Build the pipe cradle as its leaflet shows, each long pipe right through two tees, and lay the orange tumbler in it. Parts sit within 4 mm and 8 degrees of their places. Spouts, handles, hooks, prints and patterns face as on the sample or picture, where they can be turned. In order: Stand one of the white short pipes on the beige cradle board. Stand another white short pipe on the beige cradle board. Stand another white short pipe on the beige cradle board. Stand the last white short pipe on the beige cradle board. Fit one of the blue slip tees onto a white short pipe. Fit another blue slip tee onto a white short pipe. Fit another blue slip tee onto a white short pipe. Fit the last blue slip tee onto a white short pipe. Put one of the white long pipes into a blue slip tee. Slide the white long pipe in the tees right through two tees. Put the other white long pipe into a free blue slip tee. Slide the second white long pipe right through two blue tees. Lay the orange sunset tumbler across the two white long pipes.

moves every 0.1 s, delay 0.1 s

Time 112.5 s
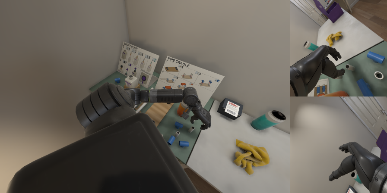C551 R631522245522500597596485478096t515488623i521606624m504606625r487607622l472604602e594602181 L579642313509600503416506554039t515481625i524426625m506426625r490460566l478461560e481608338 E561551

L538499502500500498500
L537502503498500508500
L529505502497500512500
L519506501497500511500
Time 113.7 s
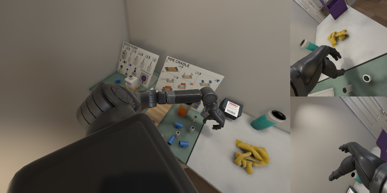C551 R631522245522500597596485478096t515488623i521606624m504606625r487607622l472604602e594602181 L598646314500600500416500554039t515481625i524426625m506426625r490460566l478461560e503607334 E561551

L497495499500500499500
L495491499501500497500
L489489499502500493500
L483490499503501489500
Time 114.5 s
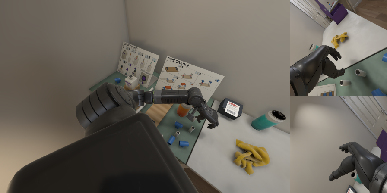C551 R631522245522500598596485478096t515488623i521606624m504606625r487607622l472604602e594602181 L584641313517598505417511555039t515481625i524426625m506426625r490460566l478461560e482609337 E561551

L475506499496501513500
L484508499496500512500
L492507500498500509500
L495507499499500505500
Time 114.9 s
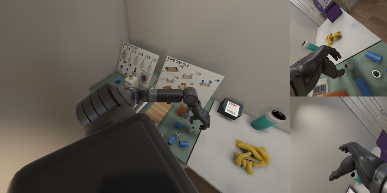C551 R631522245522500597596485478096t515488623i521606624m504606625r487607622l472604602e594602181 L576644313503600501416502555039t515481625i524426625m506426625r490460566l478461560e480607339 E561551

hold
hold
L499499500
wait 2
L500503500
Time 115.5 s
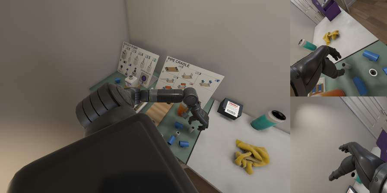C551 R631522245522500597596485478096t515488623i521606624m504606625r487607622l472604602e594602181 L575646313500600500416500555039t515481625i524426625m506426625r490460566l478461560e481607339 E561551

L500508500
L500516499
L500522499499500500500
L499525499
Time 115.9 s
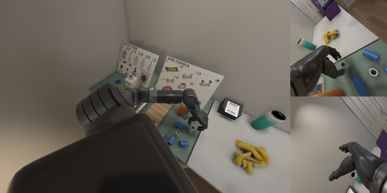C551 R631522245522500597596485478096t515488623i521606624m504606625r487607622l472604602e594602181 L576649313500600500416500555039t515481625i524426625m506426625r490460566l478461560e481608338 E561551

L499523499
L500516500
L499511500
hold
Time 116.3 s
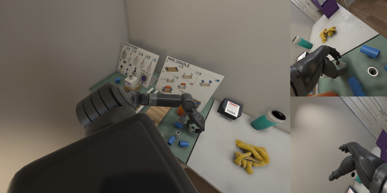C551 R631522245522500597596485478096t515488623i521606624m504606625r487607622l472604602e594602181 L576658313500600499416500555039t515481625i524426625m506426625r490460566l478461560e480611336 E561551

L499501499
hold
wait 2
L500498499501499500500t500497500i500503500m500503500
L500497499t500491500i500508500m500508500
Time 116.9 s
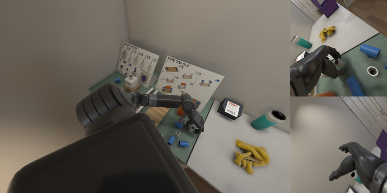C551 R631522245522500597596485478096t515488623i521606624m504606625r487607622l472604602e594602181 L576659313500600499416500555039t515481625i524426625m506426625r490460566l478461560e480611335 E561551

Lt500488500i500512500m500512500
Lt500496499i500502499m500502499
Lt501485496i499507498m500507497r500499498l501499498
L500498500t500497500i500504500m500504500r500499500l501500500
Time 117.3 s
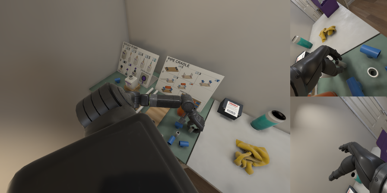C551 R631522245522500597596485478096t515488623i521606624m504606625r487607622l472604602e594602181 L576659312500600500416500554020t515471624i524436625m506436625r490460566l478461560e480611335 E561551

Lt499502501i500502501m500503501
L499497500t500493498i499501500m500502499r499500500l500499500
L499493499t503476491i498507497m500508496r500500497l500500498
L499486500t503474489i498510496m500509495
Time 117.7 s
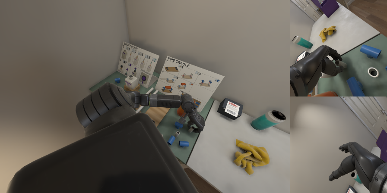C551 R631522245522500597596485478096t515488623i521606624m504606625r487607622l472604602e594602181 L576658313500600500416500554015t515467624i523438625m506437625r490460566l479461559e480611336 E561551

L499473501500500498500t502478491m499511495r500500497l501500497
L497461503501500497500t502477490i499514495m499514494r500500497
L493450508502501493500r500500497l501499497e488488513
L489447513504501490500r500500497
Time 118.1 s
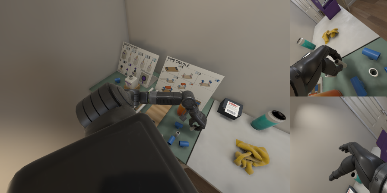C551 R631522245522500597596485478096t515488623i521606624m504606625r487607622l472604602e594602181 L575647313503600501416502554012t516465623i524438625m505437625r490460561l479461556e478607340 E561551

L484449519506501486500r500500497l500500498
L481454523508501484500t502476490m500514494l500500498
L477460528510501483500t502477491i497512496r500499498l500500498
L476466532511501484500t502479491i497511496m500513494l500499498
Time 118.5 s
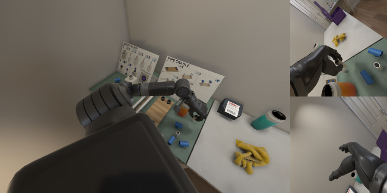C551 R631522245522500598596485478096t515488623i521606624m504606625r487607622l472604602e594602181 L570627322523597510418513556012t516465623i524439625m506437625r490460558l479460553e464598346 E561551

L474472537513500487500t502480492i498510497m500512495r499499498
L472477541514500490500t501481493i498509497r499499499l500499499e452454510
L470484544512500495500m499511495l500499499e458447509
L470490547509500501500t501482494r500498499
